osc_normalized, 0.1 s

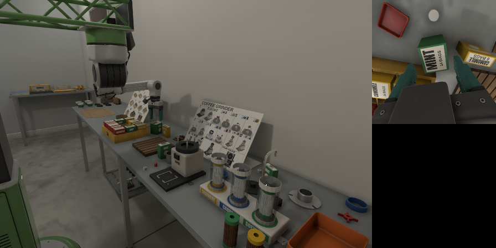R 728 363 110, 0 -1 -100, 39 -92 1, 72. Base. Camera 75 -808 483, 59 75 -30, 79 -61 1

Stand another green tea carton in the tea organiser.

[-0.003, -0.002, -0.075, 0.000, 0.000, 0.000, -0.53, 0.000, 0.000, 0.000]
